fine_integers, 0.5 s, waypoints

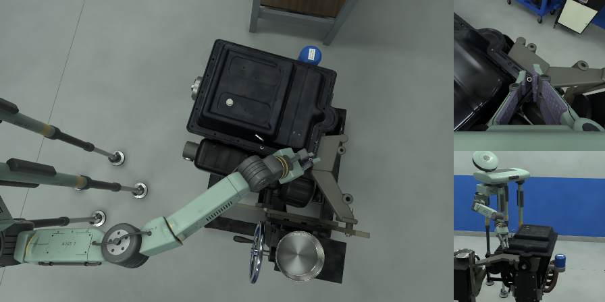R 510 834 968, 22 74 -63, 97 -19 11, 10. Camera 476 552 1885, -14 9 -99, 56 83 0
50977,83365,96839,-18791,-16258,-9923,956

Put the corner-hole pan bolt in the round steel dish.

50980,83357,97512,-18789,-16250,-9924,706
